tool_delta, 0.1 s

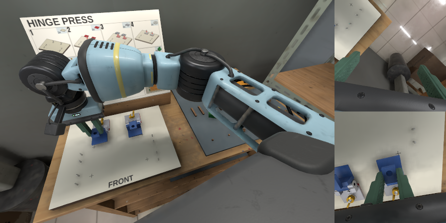R -236 346 226, 0 100 0, -95 0 -31, 23. L -394 183 39, 0 100 -1, -65 0 -76, 110. Base. Head -25 48. Camera 424, 0 74 67, 100 0 0

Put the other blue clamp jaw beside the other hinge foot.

R500500505500500500477 L500500500 B500500500
